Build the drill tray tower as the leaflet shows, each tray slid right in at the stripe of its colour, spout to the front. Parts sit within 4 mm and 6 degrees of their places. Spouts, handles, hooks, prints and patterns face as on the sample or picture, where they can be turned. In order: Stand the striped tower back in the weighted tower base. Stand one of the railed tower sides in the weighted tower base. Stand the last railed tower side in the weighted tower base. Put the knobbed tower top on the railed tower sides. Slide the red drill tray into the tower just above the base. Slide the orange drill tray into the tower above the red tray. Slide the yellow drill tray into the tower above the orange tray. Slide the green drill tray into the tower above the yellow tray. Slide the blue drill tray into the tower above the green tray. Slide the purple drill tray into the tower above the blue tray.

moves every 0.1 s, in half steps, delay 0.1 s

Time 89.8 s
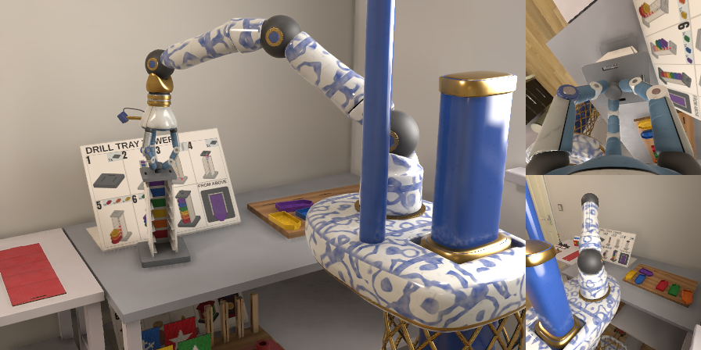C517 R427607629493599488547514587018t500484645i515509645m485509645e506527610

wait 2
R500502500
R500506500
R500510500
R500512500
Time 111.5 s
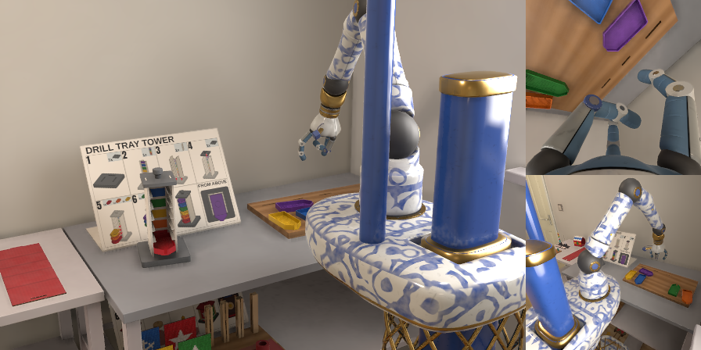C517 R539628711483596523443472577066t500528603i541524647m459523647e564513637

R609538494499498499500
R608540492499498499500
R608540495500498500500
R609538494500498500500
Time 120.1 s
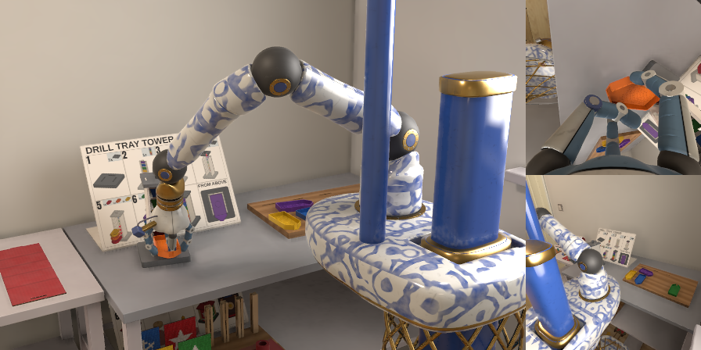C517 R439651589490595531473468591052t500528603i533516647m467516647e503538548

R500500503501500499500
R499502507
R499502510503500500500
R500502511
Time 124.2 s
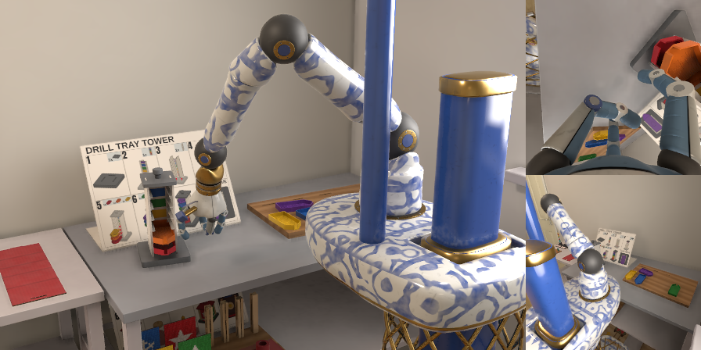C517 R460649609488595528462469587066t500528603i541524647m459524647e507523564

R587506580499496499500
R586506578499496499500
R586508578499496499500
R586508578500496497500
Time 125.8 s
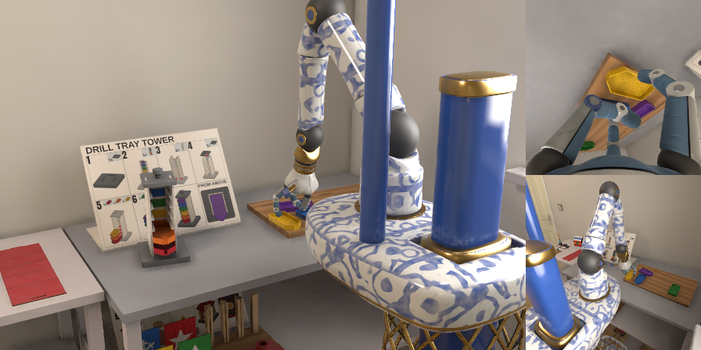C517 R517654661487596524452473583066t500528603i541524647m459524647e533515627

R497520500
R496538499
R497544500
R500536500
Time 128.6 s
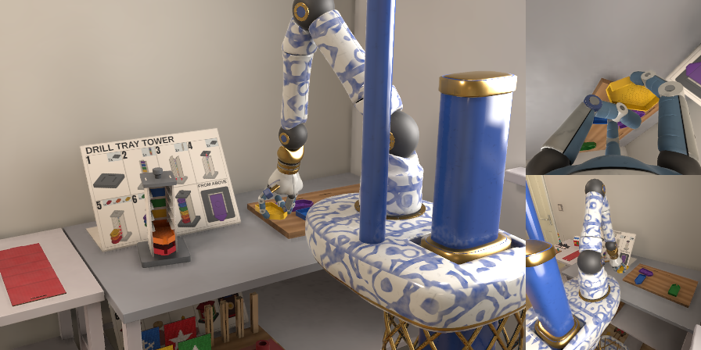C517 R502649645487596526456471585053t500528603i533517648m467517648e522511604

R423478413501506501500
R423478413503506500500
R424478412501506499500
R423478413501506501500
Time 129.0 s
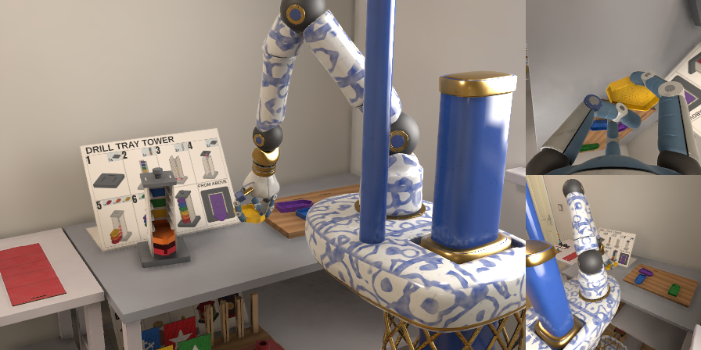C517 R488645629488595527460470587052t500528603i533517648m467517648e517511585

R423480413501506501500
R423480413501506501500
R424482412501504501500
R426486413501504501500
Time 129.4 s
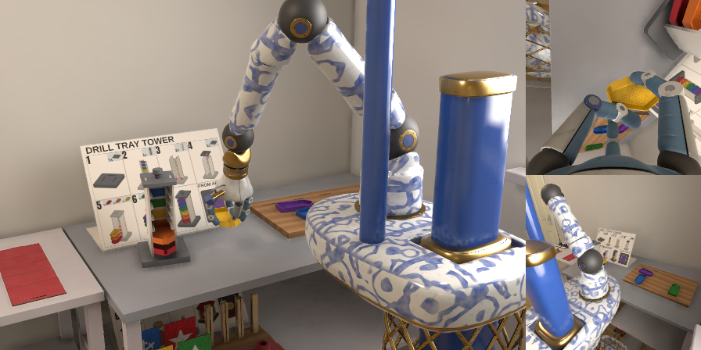C517 R470640609490595529465469589053t500528603i533517648m467517648e517516558

R424492415501506501500
R421498415501506501500
R416510426501506501500
R415520446
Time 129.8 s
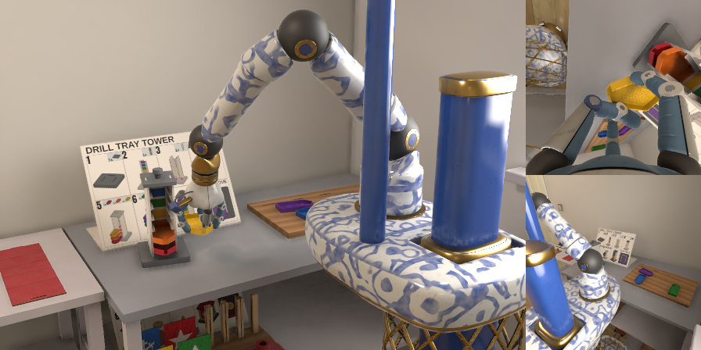C517 R454639591490595531469468590052t500528603i533517648m467517648e514526545

R422524484500504503500
R438520517500504503500
R466512525
R489504514
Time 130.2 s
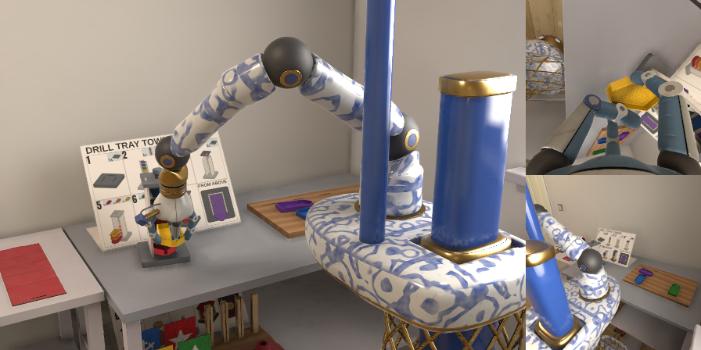C517 R439643589491594532473467590053t500528603i533517648m467517648e506535546

hold
hold
R500500506500498500500
R499500513500496500500
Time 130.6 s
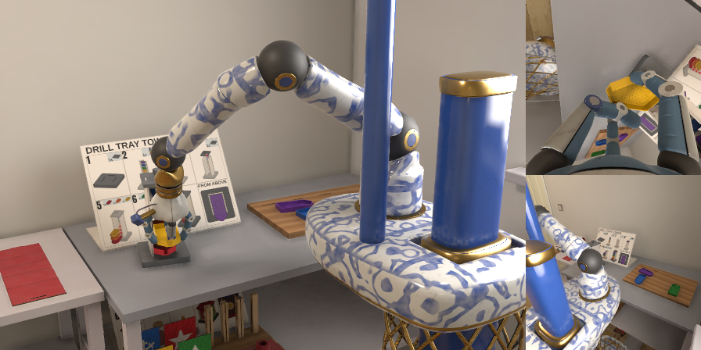C517 R439644589491594532472467590052t500528603i533517648m467517648e506535546

R497500517
R496500518
R494498520
R493500524
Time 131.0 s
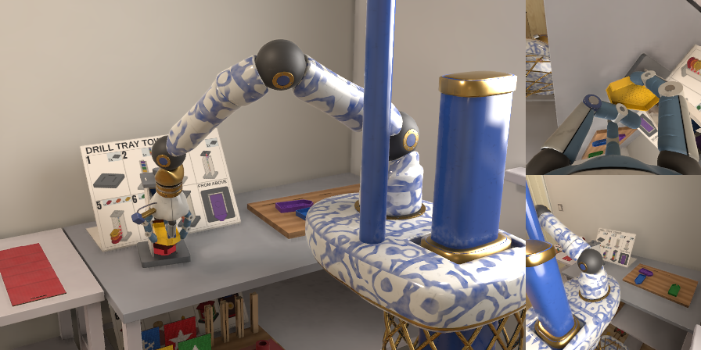C517 R438644593490594531471467590052t500528603i533517648m467517648e504535549

R490500535
R487502547
R486502554
R484502555
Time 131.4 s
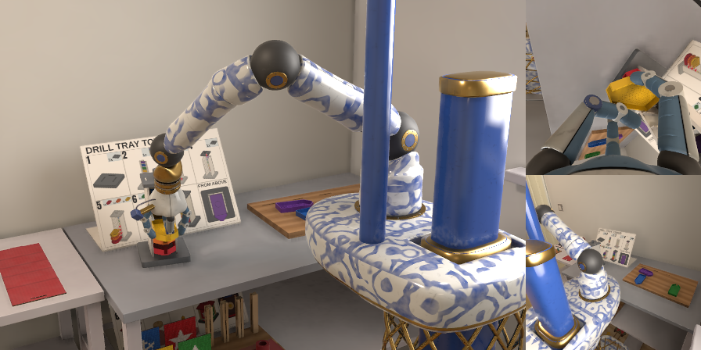C517 R436644599490594531471467590053t500528603i533517648m467517648e502536553

R484500552
R486500545
R491500534
R494500523
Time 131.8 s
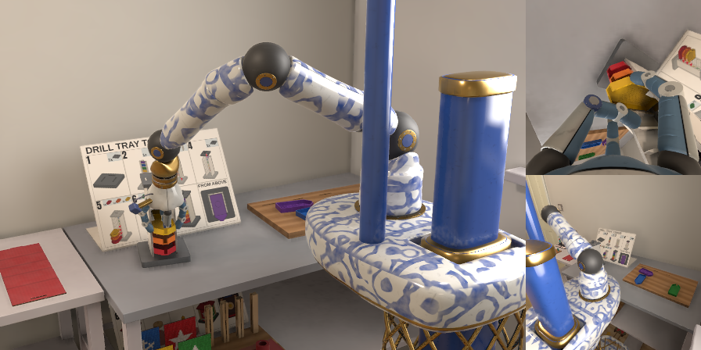C517 R433644610490594531471467590052t500528603i533517648m467517648e498537560

R497500511
R499500504
hold
hold
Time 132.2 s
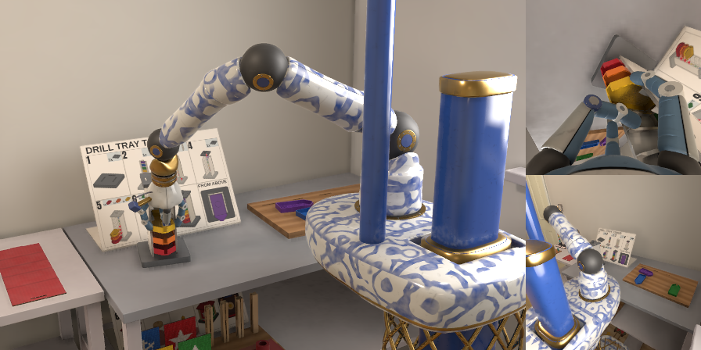C517 R432644613490594531471467590052t500528603i533517648m467516648e497538562

Ri509505500m491505500
Ri515509500m485509500
Ri516509500m484509500
Ri516510499m484510499
Ri502502499m497503499
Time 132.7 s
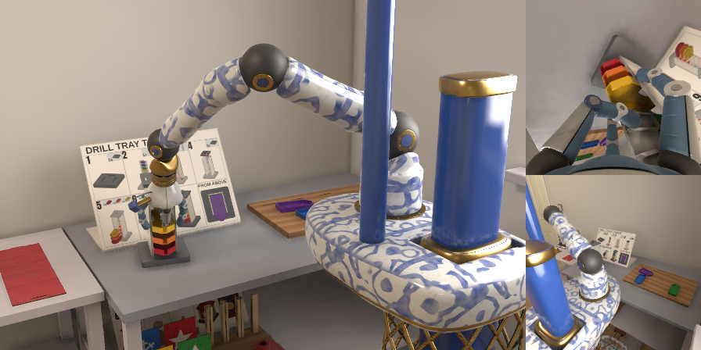C517 R432644613490594532471467590073t500528603i547525648m454523648e497538562

Ri494498499m505499499
Ri491496500m509497500
Rm507498500
Ri496499500
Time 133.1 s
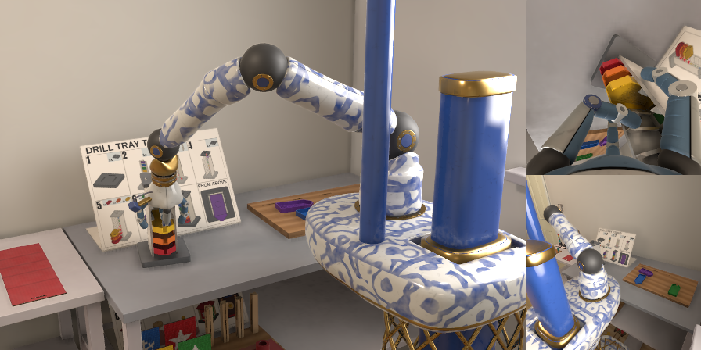C517 R432644613490594531471467590071t500528603i544524647m455524647e497538562

hold
hold
R507498476m501500500
R517494449
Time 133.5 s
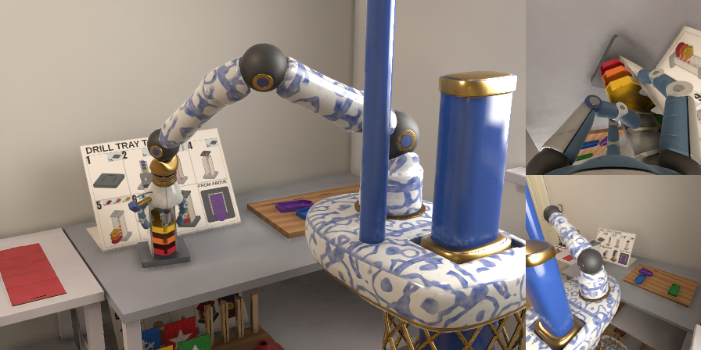C517 R432645612490594531471467590066t500528603i541524647m459524647e497537561

R526486427499504501500
R533480420496510501500
R548476427494520503500
R565480444491528506500
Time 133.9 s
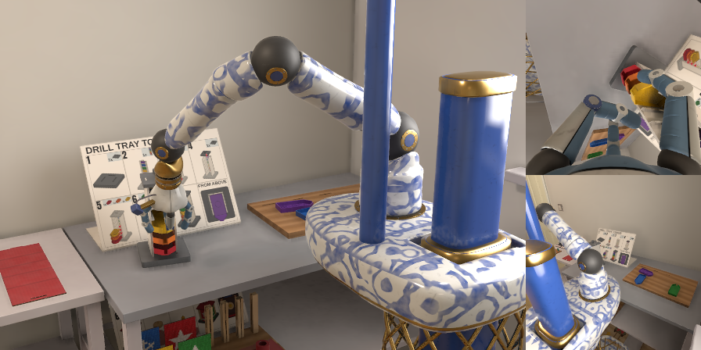C517 R438641598490595530476468592066t500528603i541524647m459524647e503534554

R572494488490534507500
R572514533489536506500
R566528567489538506500
R565532580490536504500e484490552
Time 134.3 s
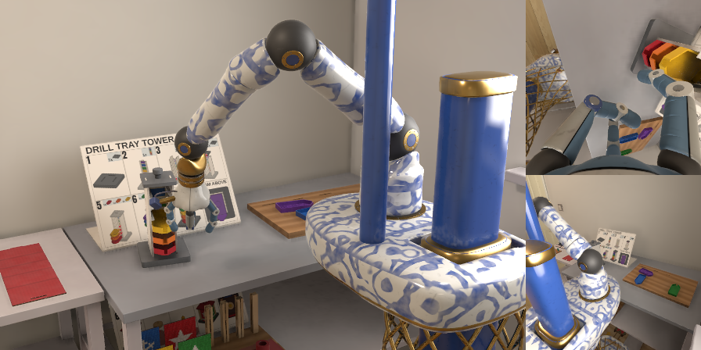C517 R453642598492596526500474597066t500528603i541524647m459524647e510526551

R565530585490536504500e481490561
R566524584490538504500
R566520581490538504500
R565516577490538504500
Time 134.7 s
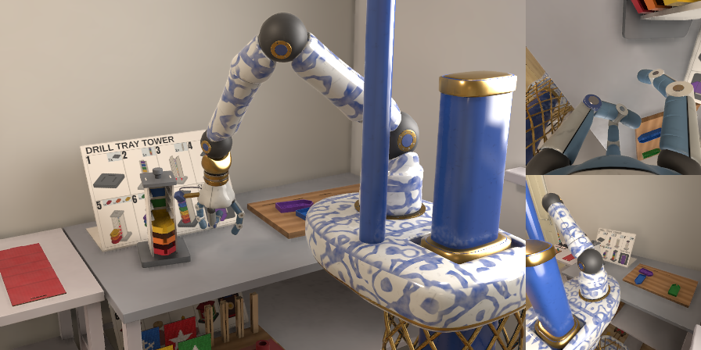C517 R468648617495598520531483594066t500528603i541524647m459524647e506523568

R563512572491538503500
R563508570491538503500
R563506567490538501500
R562506565490538501500
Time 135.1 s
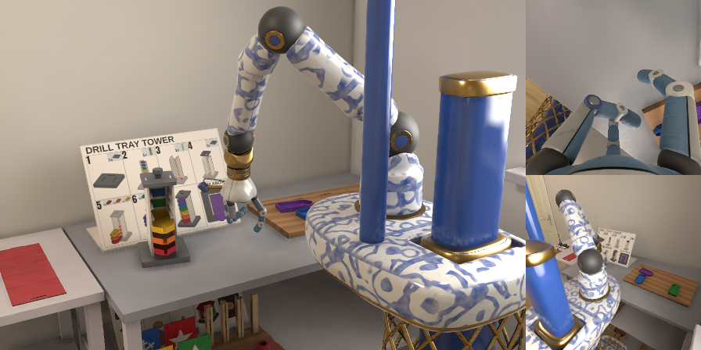C517 R481650631497599514555490583066t500528603i541524647m459524647e506520584

R562506565492538500500
R563504564493538501500
R562502563493540501500
R562500563493540499500
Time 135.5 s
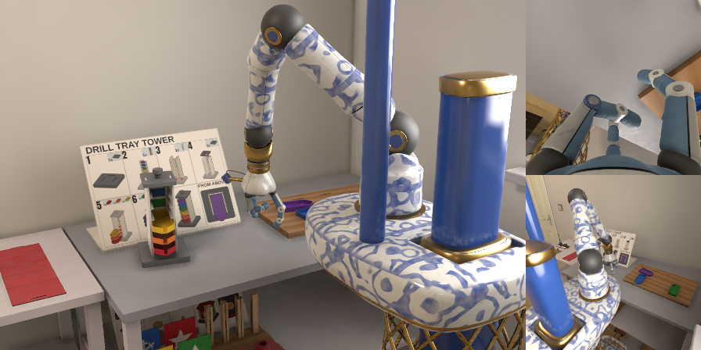C517 R494651645499600508577495564066t500528603i541524647m459524647e508520597

R560502561493538499500
R560502561493538499500e498518547
R562502563493538499500
R562502563494538497500
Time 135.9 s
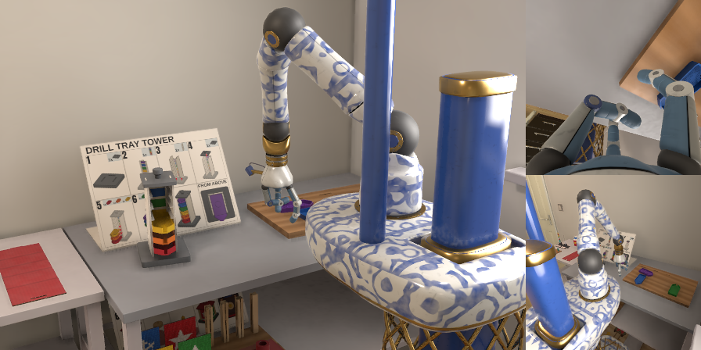C517 R507652657502600502591497541066t500528603i541524647m459524647e508523607

R562502563493538496500
R562502563493540496500
R562502563494538494500
R562502563496538496500
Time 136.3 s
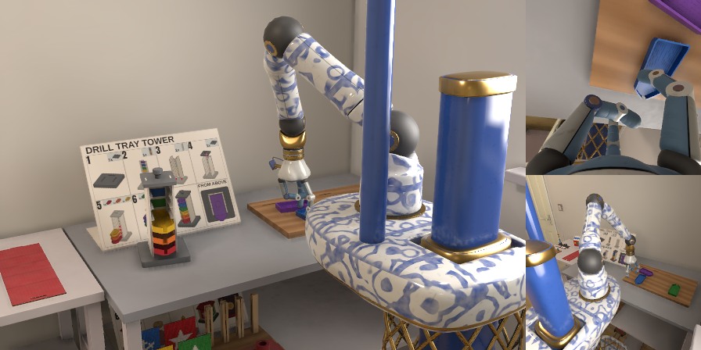C517 R520652670505600497599496514066t500528603i541524647m459524647e509529619

R562502563496538496500
R560502561494538494500
R562502563496538493500
R562502563496540493500e510546552
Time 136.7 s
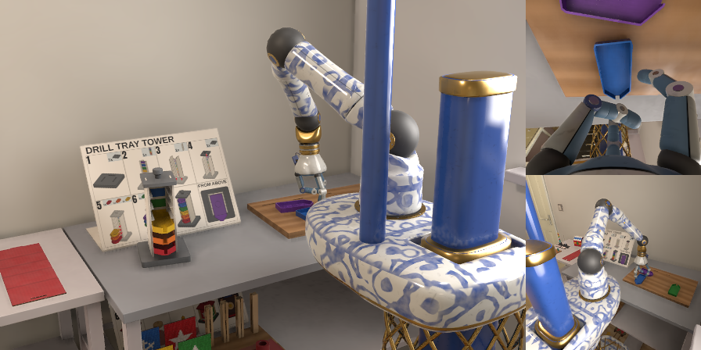C517 R533653683507599491599492486066t500528603i541524647m459524647e511537630

R562502563496538493500
R559504563496538493500
R562502563497538491500
R562502563497538491500
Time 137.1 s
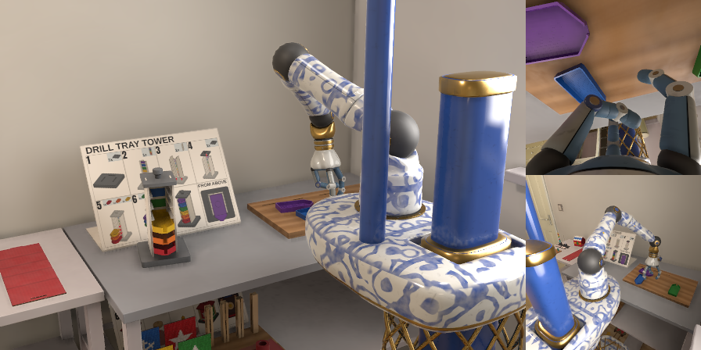C517 R546653696509598485590485459066t500528603i541524647m459524647e515547642

R562502563497538491500
R562502563499538490500
R562502563499538490500
R562502563497538489500
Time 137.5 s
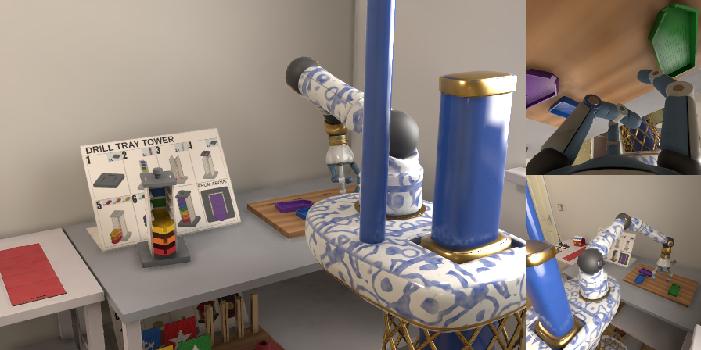C517 R559654709511597480574478437066t500528603i541524647m459524647e525557654

R563502564497536489500
R562504563499536487500
R559502560500536489500
R551502551499530490500
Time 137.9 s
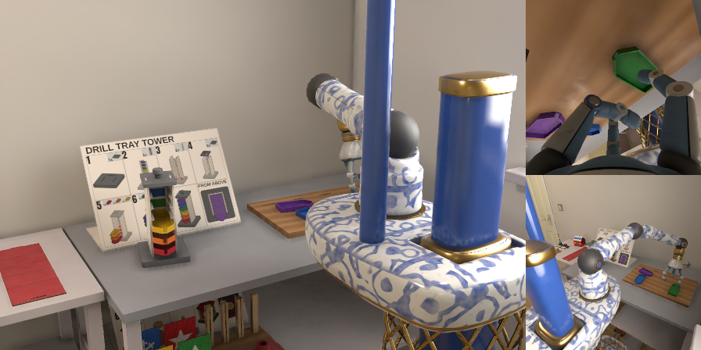C517 R571654720514596475555471422066t500528603i541524647m459524647e536567661

R531502531500518494500
hold
hold
R499498501
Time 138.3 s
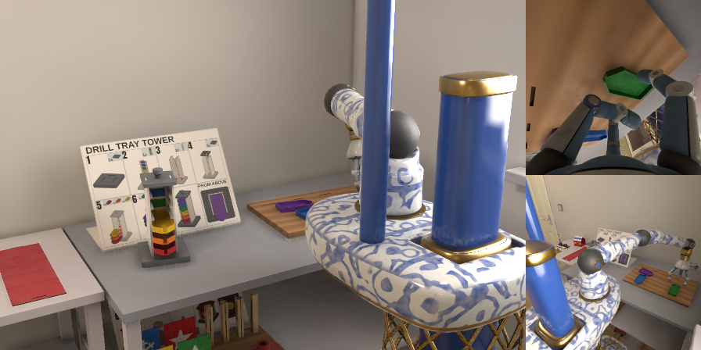C517 R576655726514595473545469416066t500528603i541524647m459524647e548574666

hold
hold
R500520500
R499542501
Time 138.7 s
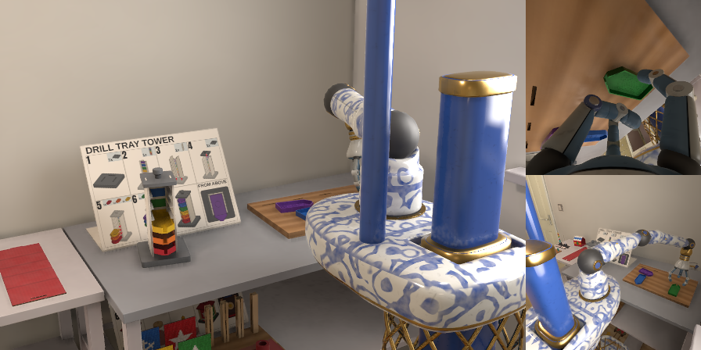C517 R576656726514595473545470416066t500528603i541524647m459524647e548575666

R499546501
R500534500
R500518500
hold
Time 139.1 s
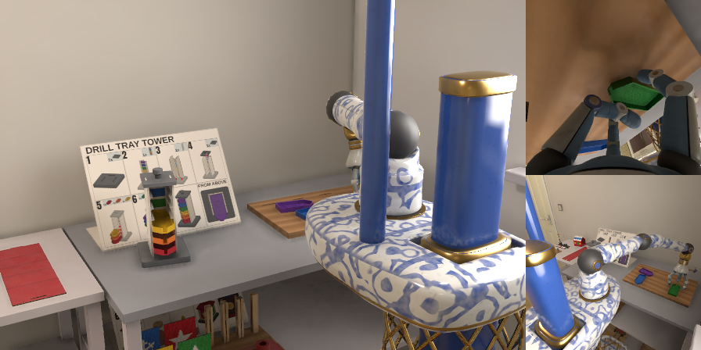C517 R576663726514595473545470416066t500528603i541524647m459524647e550580667

hold
R500500500
Ri492495500m508495500
Ri489493500m512493500
hold
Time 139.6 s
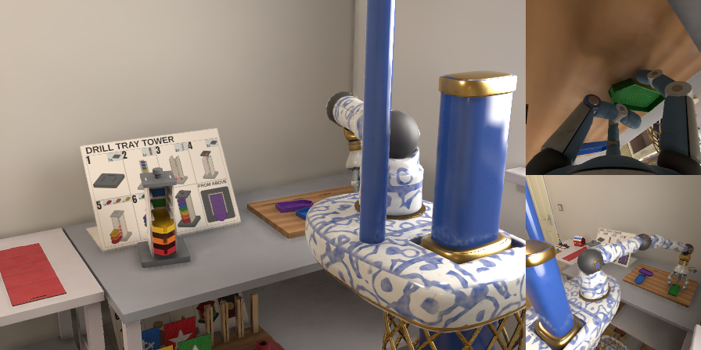C517 R576664726514595473545470416057t500528603i535520647m465520647e550580667

Ri493496500
Ri490496498m510496498
Ri485495497m514495497
Ri482495495m517494495
Ri478495494m520495494
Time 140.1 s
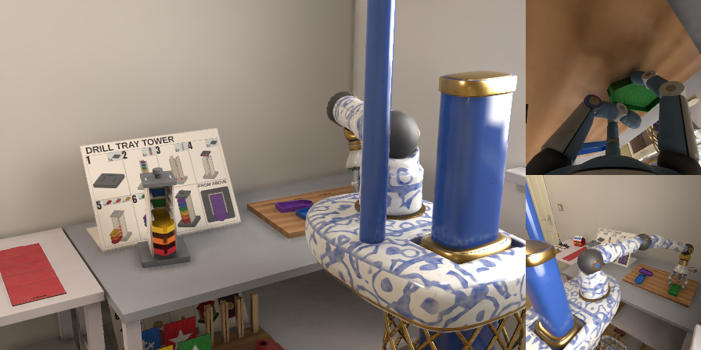C517 R576664726514595473545470416053t500528603i534517647m466517647e550580667

Ri477497494m522496494
Ri477499494m524499494
hold
hold
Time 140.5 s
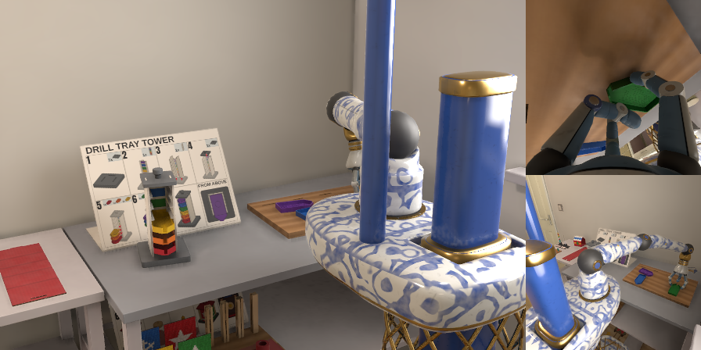C517 R576664726514595473545470416052t500528603i533517647m467516647e550580667

R501474499e489486497
R497448494500498500500e476468496
R479442476501486504500
R462452453501474510500
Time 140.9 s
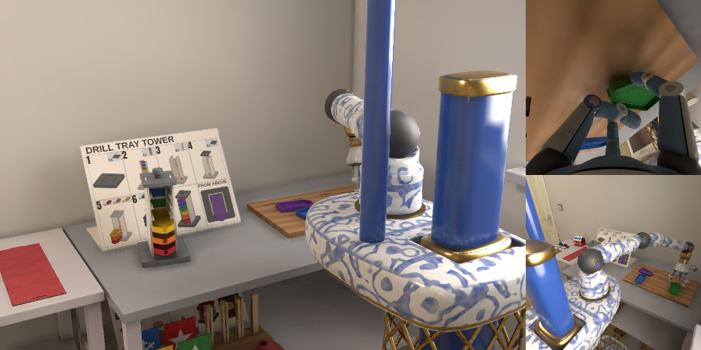C517 R575657725514595474547470417053t500528603i533517647m467517647e544573665

R452466438503466511500
R449478432503462511500
R448486430503460511500
R447486432501460510500
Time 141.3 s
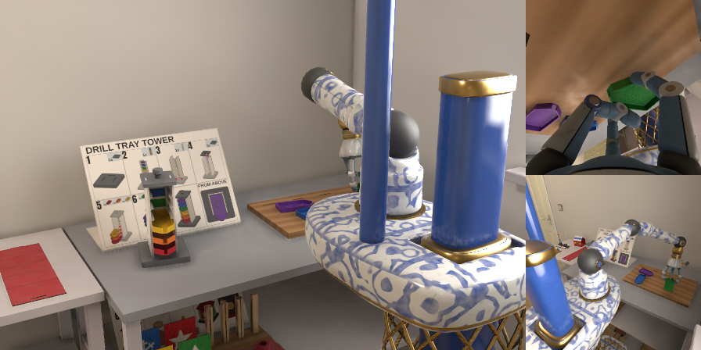C517 R566651713512597480568477430053t500528603i533517647m467517647e527557655

R448486430501462510500e448442445
R448486430501462510500
R449486432503462509500
R448486433503460509500
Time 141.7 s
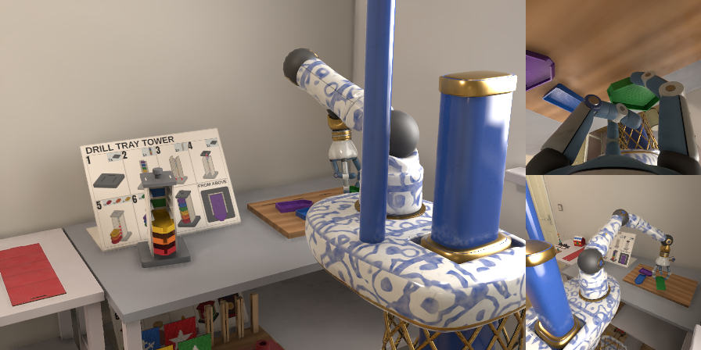C517 R555648699510598485586484452053t500528603i533517647m467517647e518544643

R448486433503460509500
R449486435504462507500
R449486432504462507500
R449486432504462507500
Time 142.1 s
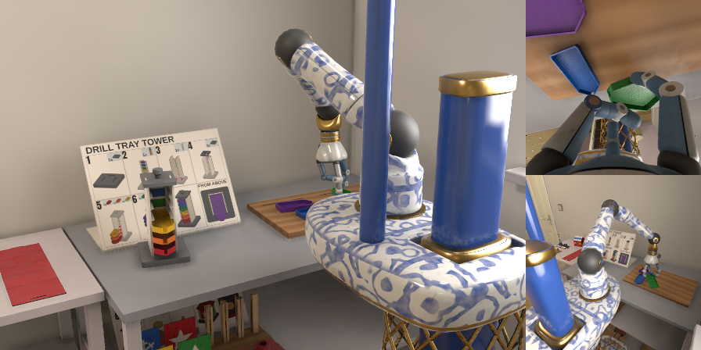C517 R544645685507599491597491478053t500528603i533517647m467517647e514531629

R451486433506462506500e495454435
R449486435504462504500
R448486433504462504500
R449486432504460504500
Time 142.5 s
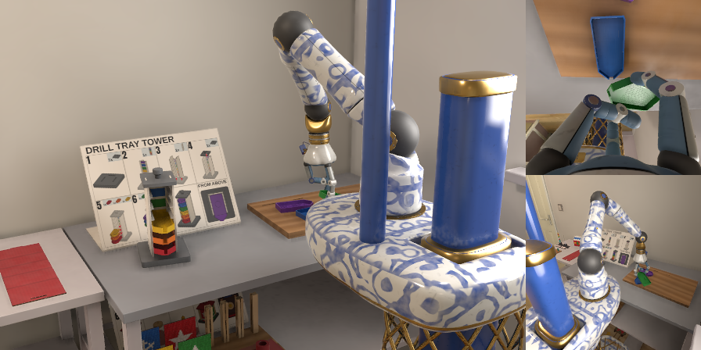C517 R533642671505600497600495505053t500528603i533517647m467517647e514521616

R451486433506460503500
R451488433506462503500
R448488433506462503500
R449486432507462501500
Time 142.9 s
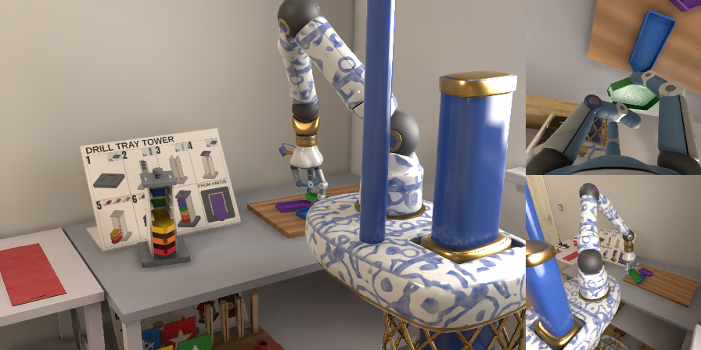C517 R523640657503600503594497533053t500528603i533517647m467517647e518513603

R451486433507460501500
R451486433507462501500
R449486435506462500500
R448486433507462499500
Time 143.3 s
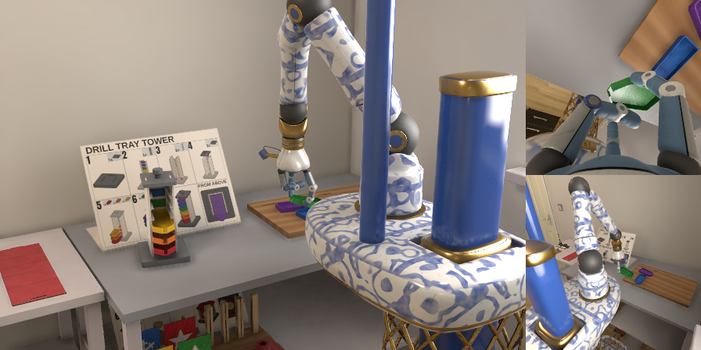C517 R512637643500600509581495558053t500528603i533517647m467517647e523507590

R449488432507460499500
R451486433508460500500
R451486433507462499500
R449486435509462497500
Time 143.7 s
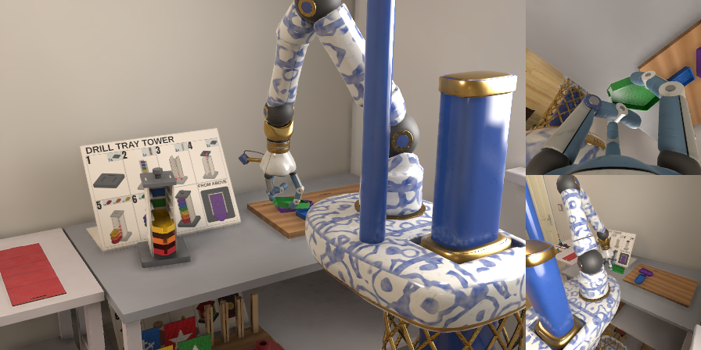C517 R502634631498599514564490576053t500528603i533517647m467517647e526505581

R448488433509462497500e510504434
R449488435510462496500e512506435
R449488435510462496500e510508439
R445488436510462496500
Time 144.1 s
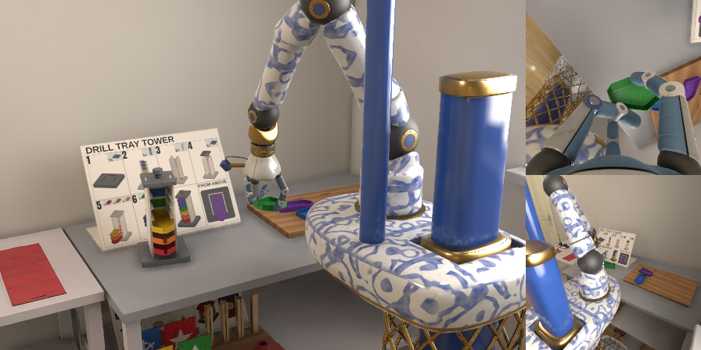C517 R490631616495598521537482591053t500528603i533517647m467517647e529506565

R440490436509462494500
R434492436509462494500
R427496440511462494500
R420500442511462494500
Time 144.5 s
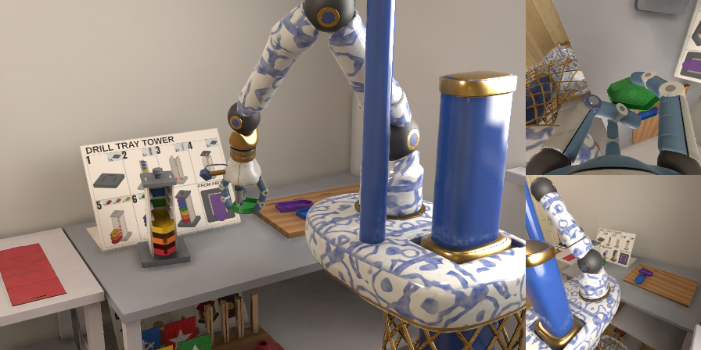C517 R477629602493596526510475596053t500528603i533517647m467517647e528511553

R408506447510464493500
R400512453510466493500
R394518464509470494500
R395522474507476496500
